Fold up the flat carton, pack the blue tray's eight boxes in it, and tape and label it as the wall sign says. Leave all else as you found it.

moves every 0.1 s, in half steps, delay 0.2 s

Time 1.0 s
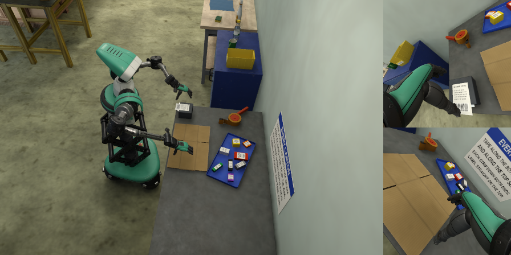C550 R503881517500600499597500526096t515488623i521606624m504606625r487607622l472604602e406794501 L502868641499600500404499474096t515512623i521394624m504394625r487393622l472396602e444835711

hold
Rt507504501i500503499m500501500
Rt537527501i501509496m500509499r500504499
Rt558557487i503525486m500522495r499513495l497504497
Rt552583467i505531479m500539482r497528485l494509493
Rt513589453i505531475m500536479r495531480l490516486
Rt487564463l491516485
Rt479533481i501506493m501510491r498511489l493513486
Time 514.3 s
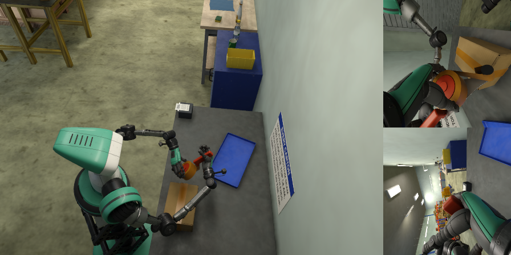C550 R532816482444446563542547578093t535468613i521567615m504584621r488580618l477572606e483858383 L505847464567572481529498596096t514504625i521390621m505388622r488391621l472396602e413841527

R565464505i500504503m500507502r500508502l499505501
R574460505i500504503m500506502r500506501l499506501
R575462501i500504503m500505502r500506501l499506501
R573476487i500504503m500504502r500506501l500505501
R570494468i500504503m500503501r500505501l499505500 L498496499
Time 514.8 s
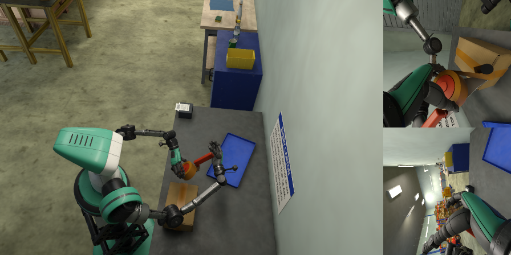C550 R549808483444446562542546578096t536468613i521574620m504597624r488594621l475581608e494845392 L505847464567572481529498596096t514504625i521390621m505388622r488391621l472396602e413841527

R562516446i500505502r500504501l499506500
R550530428i500505502l499506499
R527540416i500506502l499505499 Lt498456499m499517503r502513503
R504540408i500505502l499505499
R484538404i500505501e478548428
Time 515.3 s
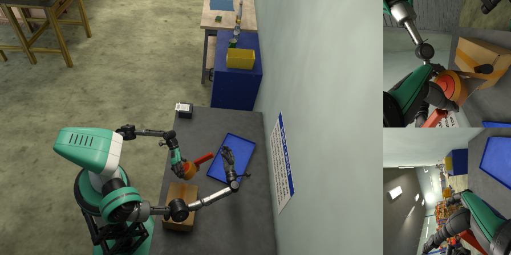C550 R563813467444446563542547578096t536468613i521583624m504600625r488601622l474590607e499836390 L505847464567572481529498596096t514504625i521390621m505388622r488391621l472396602e413841527

R473536404i500506501l500503500
R470536407i500506501l500503499
R473534415i500505501l499504499 Lt499455499i499520505r502511503
R481524436i500505500l499506498
R487516460i500506500
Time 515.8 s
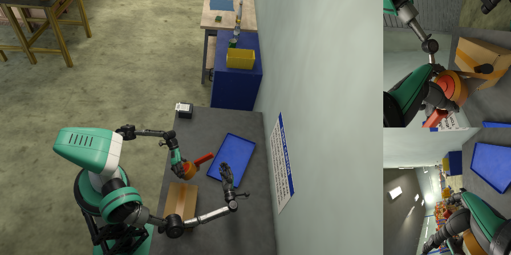C550 R557822444444446563543547577096t536468613i521591626m504600625r488601622l473597606e492848373 L505847464567572481529498596096t515504625i521390621m505389623r488391621l472396602e413840527

R492508482i500506500 Lr502510502
Ri500505500
Ri500503500
hold
hold
B501503497
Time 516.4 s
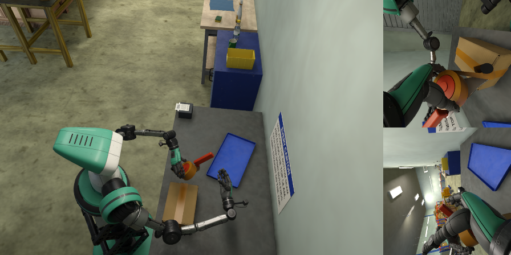C550 R556824440444446563542547578096t536468613i521600626m504600625r488601622l473598605e490850369 L505847464567572481529498596096t515504625i521390621m505389623r488392621l472396602e413840527

B501509493
B502516487
B504523481
B506530475
B507536471
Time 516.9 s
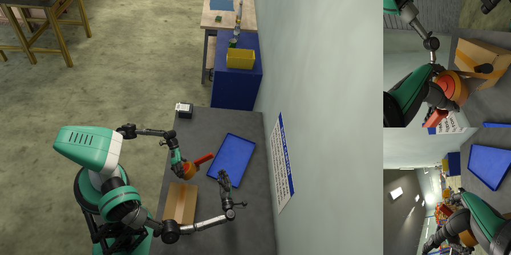C550 R554824440447446565545546576096t536468613i521600626m504600625r488601622l473598605e486850372 L504847465566572478533498594096t515504625i521390621m505389623r488392621l472396602e414840532

B507542466
B509547461
B510553456
Lt497456499 B511557452
B512562449
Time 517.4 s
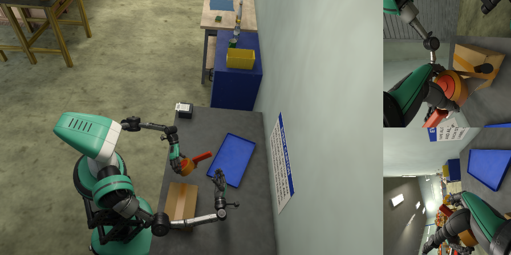C550 R548824441455446571554546570096t536468613i521600626m504600625r488601622l473599605e472850382 L501847473563572471544498590096t515504625i521390621m505389623r488392621l472396602e421840550

B514566446
B515569443
B515571440
B515573438
B516575437
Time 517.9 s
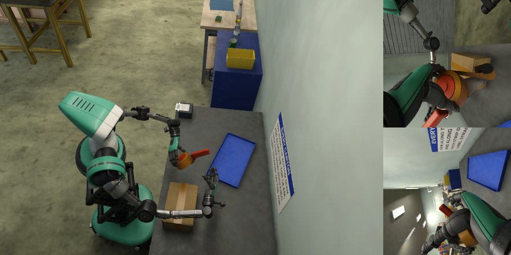C550 R539824445469446578567547558096t536468613i521600626m504600625r488601622l473599605e453850402 L499847485556572459561498580096t515505625i521390621m505389623r488392621l472396602e435840577

B516576437
B516577437
R502500501 B516576437
B516575437
B516573439
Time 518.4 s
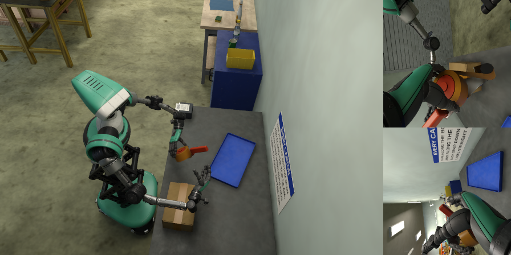C550 R528824453489446584579547540096t536468613i521600626m504600625r488601622l473599605e435850429 L499847501544572447578498562096t515505625i521390621m505389623r488392621l472396602e457840603

B515572440
B514569443
B513566445
B512561449
B511557452
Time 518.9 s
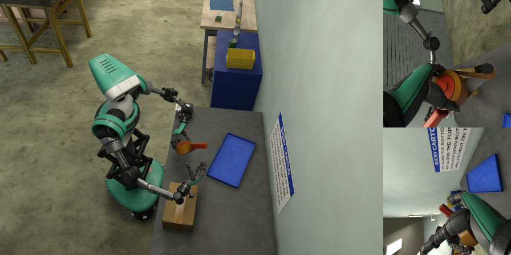C550 R521824460507446584585547523096t536468613i521600626m504600625r488601622l473599605e425850456 L503847514532572439589498545096t515505625i521390621m505389623r488392621l472396602e483840622

B510552457
B509547461
B508541466
B507536471
B505530476
